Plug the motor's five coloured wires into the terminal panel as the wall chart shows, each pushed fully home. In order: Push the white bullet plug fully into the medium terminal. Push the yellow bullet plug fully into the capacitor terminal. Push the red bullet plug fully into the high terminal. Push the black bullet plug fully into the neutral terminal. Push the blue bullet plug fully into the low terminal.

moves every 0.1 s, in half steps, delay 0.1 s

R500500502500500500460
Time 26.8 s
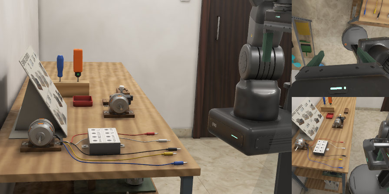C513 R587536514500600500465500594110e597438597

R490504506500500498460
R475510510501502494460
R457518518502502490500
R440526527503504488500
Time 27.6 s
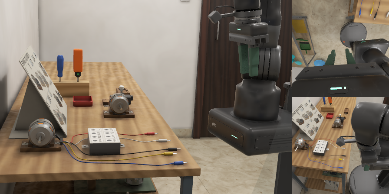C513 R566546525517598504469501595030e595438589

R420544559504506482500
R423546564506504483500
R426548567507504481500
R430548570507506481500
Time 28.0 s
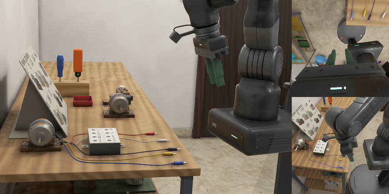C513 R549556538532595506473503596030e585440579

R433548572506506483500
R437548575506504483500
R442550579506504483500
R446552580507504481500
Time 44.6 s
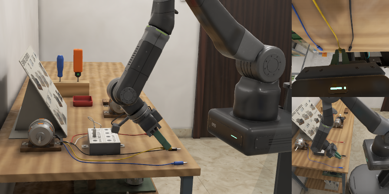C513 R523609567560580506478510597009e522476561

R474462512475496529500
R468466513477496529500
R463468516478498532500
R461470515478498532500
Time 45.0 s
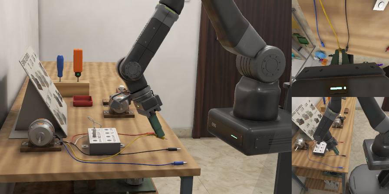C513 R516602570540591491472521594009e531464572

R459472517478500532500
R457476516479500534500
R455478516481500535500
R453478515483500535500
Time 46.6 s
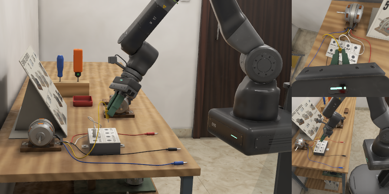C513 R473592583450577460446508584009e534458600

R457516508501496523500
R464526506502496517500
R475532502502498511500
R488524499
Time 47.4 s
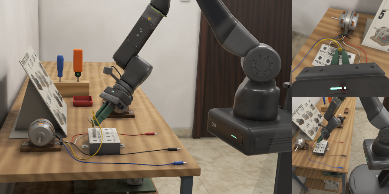C513 R464600584441570460444500583009e523468606

hold
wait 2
R504502499
R504506499
R504508499
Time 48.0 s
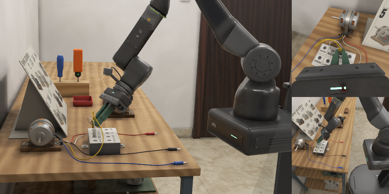C513 R464601584441570460444500583009e523468606

R504510499
R502514500
R502516500
R502520499
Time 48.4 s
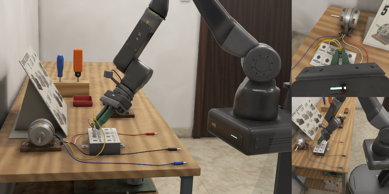C513 R464604584441570460444500583009e520471608

R502520499
R502522499
R502520499
R504510499
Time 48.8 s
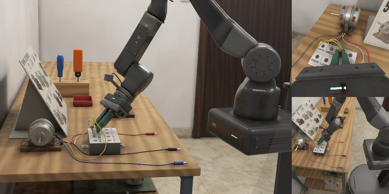C513 R464606584440569459444500583009e519473609

R502504499
R504500499
R504498499
hold
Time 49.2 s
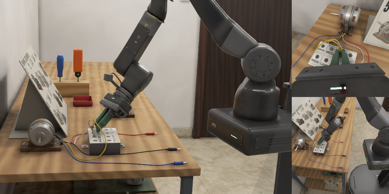C513 R464606584441570460444500583009e519472608

hold
R504498499500500500513
hold
hold
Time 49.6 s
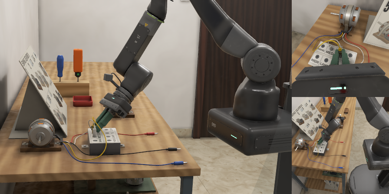C513 R464606584441570460444500583017e519472608

hold
hold
R500498500
hold
hold
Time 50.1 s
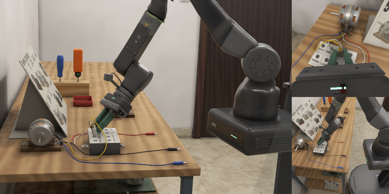C513 R464605584441570460444500583022e519472608

hold
R513490505499500494508
R522480511501502486500
R525478514502504482500
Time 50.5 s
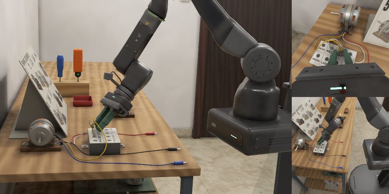C513 R466604585443572460444502583022e520471607

R526484512503504480500
R525488514505504479500
R527488517506504477500
R529488517506504477500
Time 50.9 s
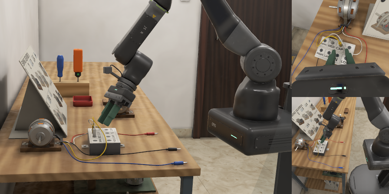C513 R472601589456582463448510585030e528463602

R531488518506502475500
R535492519507502471500
R538492521509504469500
R541494526512504468500
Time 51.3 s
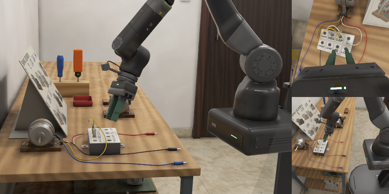C513 R478599593471590467452516586030e531460599

R543496527513502464500
R543498527515502463500
R543498527515502463500
R543500527517502463500
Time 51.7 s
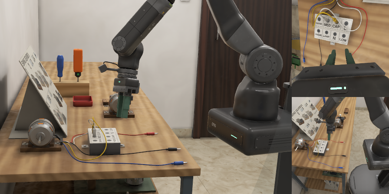C513 R487598599495597477458519589030e532459597

R541502526517502465500
R541506524519504465500
R540508524519504465500
R538508521519502465500
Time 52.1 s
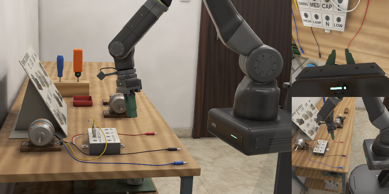C513 R497599605524597491466518592030e528463595

R538508521521502466500
R536510521521502466500
R534514521520504468500
R532518520522504468500
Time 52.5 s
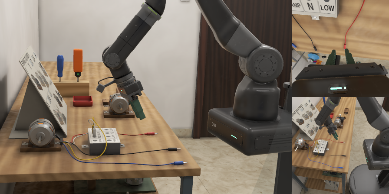C513 R504602610548588504472511595030e520470593

R533520518522504468500
R531526518521504472500
R529532517518504476500
R520534511512502482500
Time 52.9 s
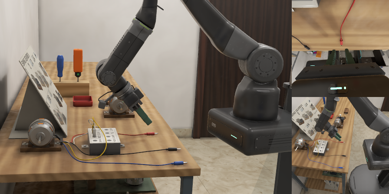C513 R510607613564575513476503597030e513478591

R511530505
R506516501502500499500
hold
hold
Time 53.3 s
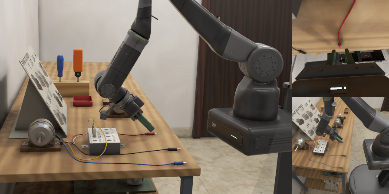C513 R512612615569571516477500597030e507486591

R502510499
R504522501
R504522501
R502514500
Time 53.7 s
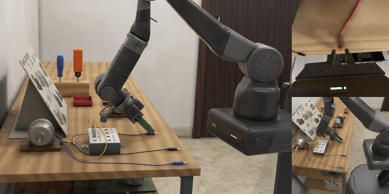C513 R512616615569571516477500597030e505489591

hold
R502500499
R502500499500500500470
hold
hold
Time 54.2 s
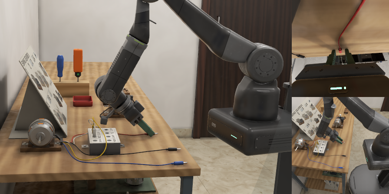C513 R512616615569571516477500597030e505490590

hold
hold
hold
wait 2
R502486499497500505500
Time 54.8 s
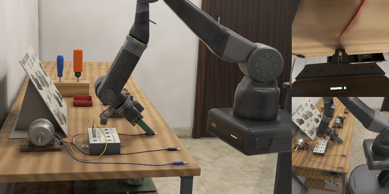C513 R512616615569571516477500597009e505490590

R501474496491498510500
R498464491484494517500
R495460486478494523500
R491458479475494529500
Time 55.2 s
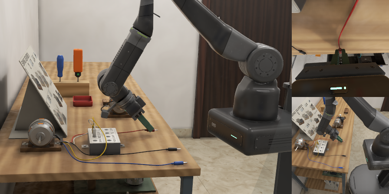C513 R511611613561578511474507596009e512479592

R488460474475494529500
R487464470477494529500
R485468468476494531500
R484470463476494531500
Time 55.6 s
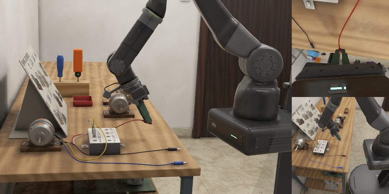C513 R508603608542591498467517593009e525466593

R480472462478496532500
R479476460480496532500
R479476460480496532500
R477478458479496534500
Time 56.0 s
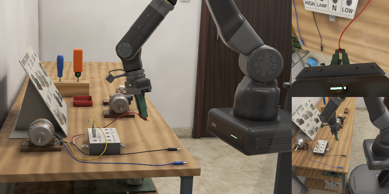C513 R503597599519597484458523588009e535458594

R477480458481496535500
R475482457481496535500
R473486457483496535500
R471488456485494536500
